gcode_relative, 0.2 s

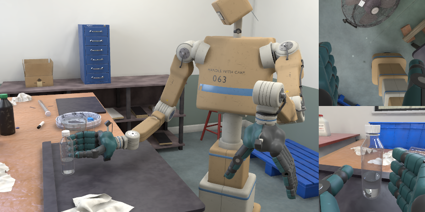R 564 -544 112, 83 -55 0, -55 -83 0, 81, tips 0 -55 181, 43 52 184, 14 52 184, -14 52 184, -43 52 184. L 655 241 197, 0 0 -100, 0 -100 0, 156, tips 0 97 180, 43 -93 183, 14 -93 183, -14 -93 183, -43 -93 183. Camera 1628 357 660, -87 -42 -25, -43 90 1

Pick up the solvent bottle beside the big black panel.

T1 G91 G1 X18.4 Y-11.3 Z-0.7 A0.0 B0.0 C0.0 S70.0
T1 M100 (thumb) 0.0 -2.4 -0.1
T1 M100 (index) 0.0 0.6 0.0
T1 M100 (middle) 0.0 0.6 0.0
T1 M100 (ring) 0.0 0.6 0.0
T1 M100 (little) 0.0 0.6 0.0
T2 G91 G1 X0.0 Y0.1 Z0.0 A0.1 B0.1 C0.0 S156.4
